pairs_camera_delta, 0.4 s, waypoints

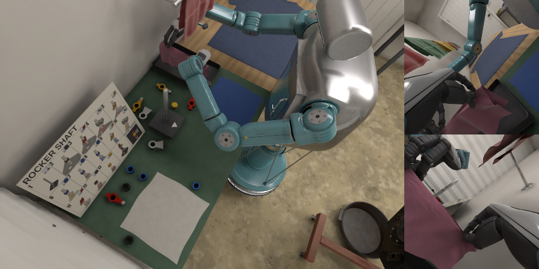R -150 -403 1107, -55 70 45, -30 34 -89, 0, tips 16 37 124, 21 51 126, 3 45 125. L -6 -304 1086, -15 7 99, -48 87 -13, 0, tips 16 -58 120, 21 -70 125, 5 -39 121. Base. Camera 1012, 11 -43 -90

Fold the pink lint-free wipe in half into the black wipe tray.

R: position x=-7 y=+13 z=+24 rotation rx=+4.2 ry=+2.2 rz=-0.1 thumb thumb_x=+3 thumb_y=+29 thumb_z=-13 index index_x=-3 index_y=-22 index_z=-11 middle middle_x=+3 middle_y=-9 middle_z=-5 | L: position x=-6 y=+13 z=+24 rotation rx=-1.6 ry=-0.6 rz=+0.1 grip=+1 thumb thumb_x=+2 thumb_y=-19 thumb_z=-11 index index_x=-1 index_y=+16 index_z=-4 middle middle_x=+0 middle_y=+3 middle_z=-2 | base forward=+0 left=+0 turn_left=+0.0
